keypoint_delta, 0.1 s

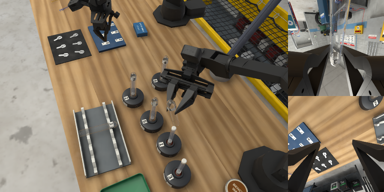R -123 578 710, 3 100 0, -10 0 -99, 66. L 98 505 327, -49 7 -87, 86 -16 -49, 22. Camera 782, 3 81 58, 100 -4 0

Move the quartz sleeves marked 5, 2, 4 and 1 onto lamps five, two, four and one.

R500500500 L524519504478472511488463512
